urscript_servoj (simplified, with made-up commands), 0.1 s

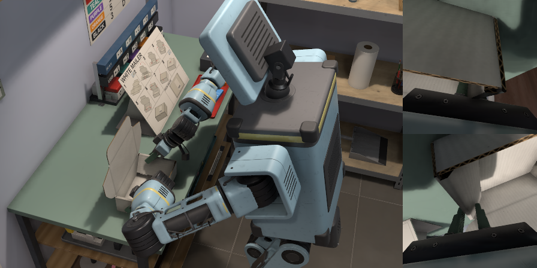R joints 86 27 -105 105 -154 61 -80, 504 -55 68, 61 20 -77, -8 98 19, 25. L joints 80 37 -104 109 -159 71 -83, 486 164 29, 60 6 -79, -8 100 1, 10. Torso joints 490. Base. Camera -148 1141 1447, 26 -69 -68, -94 -35 1
right: servoj([1.5093, 0.4776, -1.8388, 1.8380, -2.6891, 1.0668, -1.3934])
right: rq_move(197)
left: servoj([1.3984, 0.6428, -1.8209, 1.8961, -2.7665, 1.2452, -1.4407])
left: rq_move(233)
set_torso([0.490])
set_base([0.000, 0.000, 0.0000])

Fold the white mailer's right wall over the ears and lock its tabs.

right: servoj([1.5350, 0.3927, -1.8806, 1.7864, -2.6458, 1.1776, -1.4512])
right: rq_move(220)
left: servoj([1.3876, 0.6412, -1.8287, 1.8877, -2.8019, 1.2331, -1.4305])
left: rq_move(234)
set_torso([0.489])
set_base([0.000, 0.000, 0.0003])
